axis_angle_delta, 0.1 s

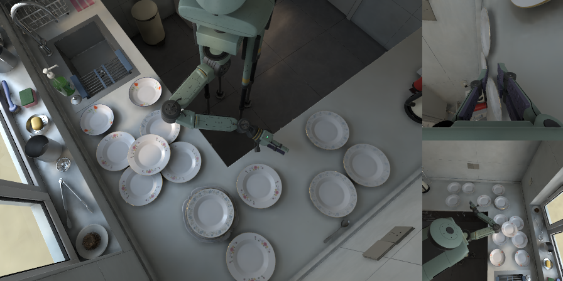R 502 472 877, 8 95 -30, -6 -29 -95, 19. Base. Camera 942 307 2053, -28 -16 -95, -37 93 -5

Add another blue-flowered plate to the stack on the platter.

position: -5.1 0.7 -0.3; rotation: 0.11 -0.02 0.99 10.1
base: 0.0 0.0 0.0
